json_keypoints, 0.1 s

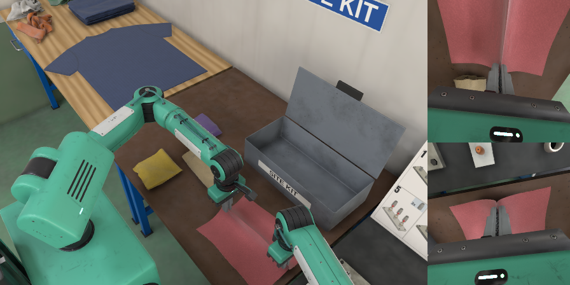R 479 -231 51, -1 0 -100, -100 2 1, 2. L 475 13 51, 1 0 -100, -100 1 -1, 3. Base. Camera 49 -481 1012, 43 55 -71, 78 -63 -2
{"right": {"points": [479.7, -230.6, 170.5, 490.2, -231.1, 50.5, 467.7, -230.6, 50.6]}, "left": {"points": [473.3, 13.9, 171.3, 463.2, 13.5, 51.2, 486.1, 13.2, 51.4]}, "base": [0.0, 0.0, 0.000]}

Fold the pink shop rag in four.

{"right": {"points": [478.8, -231.3, 197.5, 487.9, -231.8, 77.5, 467.9, -231.4, 77.6]}, "left": {"points": [471.8, 11.6, 198.6, 460.6, 12.4, 78.4, 485.9, 12.0, 78.7]}, "base": [0.0, 0.2, 0.000]}
